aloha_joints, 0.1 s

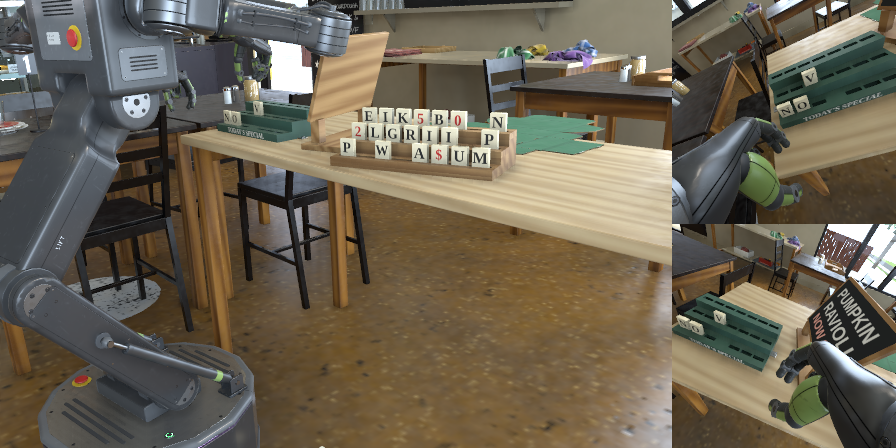R joints 76 31 -75 133 -136 98 -72, 404 -19 976, 6 33 -94, 99 -16 1, 30, tips 15 24 124, 23 69 125, 6 69 125, -10 40 66, -21 39 59. L joints 31 80 -42 118 62 -50 48, 439 328 878, -2 -22 -97, -100 -4 3, 52, tips 15 -13 124, 24 -80 125, 7 -80 125, -10 -40 65, -22 -39 59. Torso joints 392. Base. Camera -736 -1261 1127, 72 62 -32, 64 -77 -4
[0.538, 1.405, -0.733, 2.065, 1.085, -0.871, 0.830, 0.54, 0.015, -0.013, 0.124, 0.024, -0.080, 0.125, 0.007, -0.080, 0.125, -0.010, -0.040, 0.065, -0.022, -0.039, 0.059, 1.318, 0.535, -1.301, 2.318, -2.370, 1.707, -1.265, 0.31, 0.015, 0.024, 0.124, 0.023, 0.069, 0.125, 0.006, 0.069, 0.125, -0.010, 0.040, 0.066, -0.021, 0.039, 0.059, 0.392, 0.000, 0.000, 0.000]

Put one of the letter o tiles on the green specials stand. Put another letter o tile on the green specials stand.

[0.392, 1.589, -0.787, 2.179, 0.917, -0.705, 1.070, 0.54, 0.015, -0.013, 0.124, 0.024, -0.080, 0.125, 0.007, -0.080, 0.125, -0.010, -0.040, 0.066, -0.022, -0.039, 0.059, 1.319, 0.534, -1.300, 2.318, -2.368, 1.708, -1.265, 0.32, 0.015, 0.024, 0.124, 0.023, 0.069, 0.125, 0.006, 0.070, 0.126, -0.010, 0.040, 0.066, -0.021, 0.039, 0.059, 0.392, 0.000, 0.000, 0.000]
